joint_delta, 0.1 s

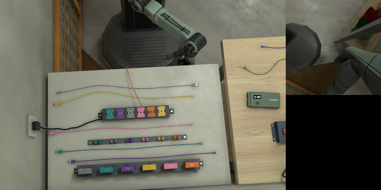R joints -43 -9 113 -11 -105 -49, 312 133 697, 7 -72 -69, 6 70 -72, 80, tips 20 -13 147, 20 120 150, 8 53 90, -14 48 79. Torso joints 597. Base. Camera 797 -62 2269, -20 2 -98, 6 100 0

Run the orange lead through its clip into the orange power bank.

R500501515499485497501t500501500i500505498m500500500r500501500 T475 B500500500
